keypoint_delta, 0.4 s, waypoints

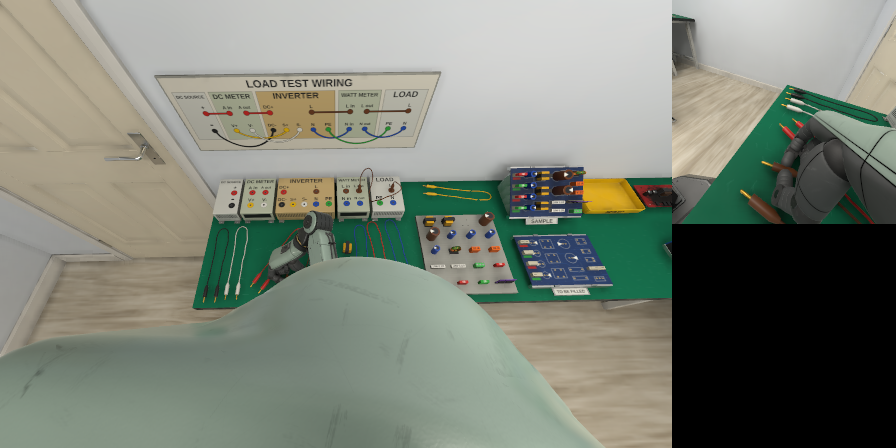R -165 888 259, 4 92 -39, -100 4 -2, 0, tips 22 44 127, 25 67 129, 8 53 78, -14 50 69. Base. Head 15 61. Camera 888, 0 88 48, 100 0 0

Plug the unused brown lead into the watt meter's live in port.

R506453504517508533509512537t503512495i502487494m500502497r500501497 B500500500 E501500
